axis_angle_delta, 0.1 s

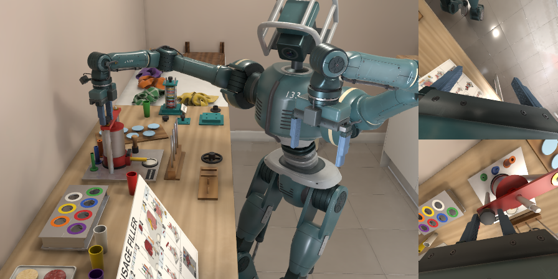R 481 -473 234, -1 0 -100, -86 -51 1, 41. L 400 338 389, 0 0 -100, 0 100 0, 110. Base. Camera 1158 797 826, -61 -66 -43, -73 68 1

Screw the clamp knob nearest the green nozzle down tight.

right position: 0.0 0.0 0.0; rotation: 0.02 -0.02 1.00 26.5
left position: 0.0 0.0 0.0
base: 0.0 0.0 0.0
